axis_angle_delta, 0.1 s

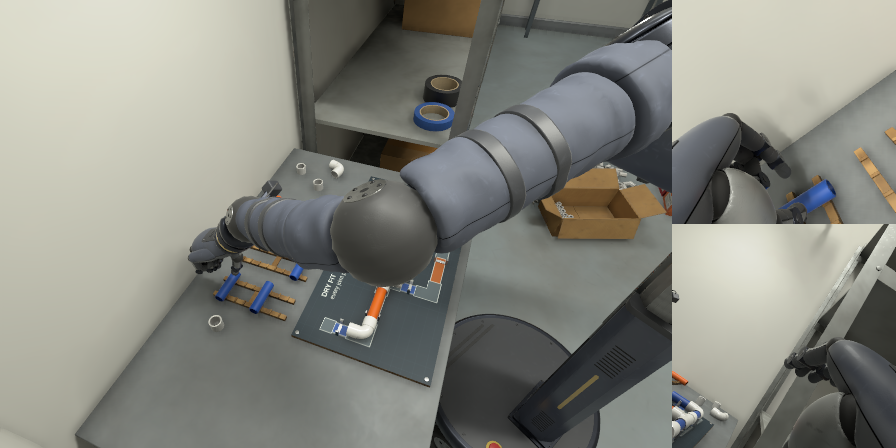R 258 -102 151, 61 61 -50, 36 35 86, 96, tips 15 -12 123, 21 106 124, 4 106 125, -13 107 122, -28 104 102. L 478 612 69, 1 0 -100, -86 -50 -1, 14, tips 15 -26 124, 15 -67 125, 6 -43 75, -10 -40 66, -21 -39 59. Camera -36 718 700, 54 -41 -73, -61 -79 -1

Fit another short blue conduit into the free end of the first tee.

right position: 0.0 0.0 0.0; rotation: -0.19 -0.03 -0.98 0.1; thumb: 0.0 0.0 0.0; index: 0.0 0.0 0.0; middle: 0.0 0.0 0.0; ring: 0.0 0.0 0.0; little: 0.0 0.0 0.0
left position: 0.5 -0.9 -2.5; rotation: -0.50 0.51 -0.70 0.1; thumb: 0.0 0.0 0.0; index: 0.0 0.0 0.0; middle: 0.0 0.0 -0.1; ring: 0.0 0.0 0.0; little: 0.0 0.0 0.0
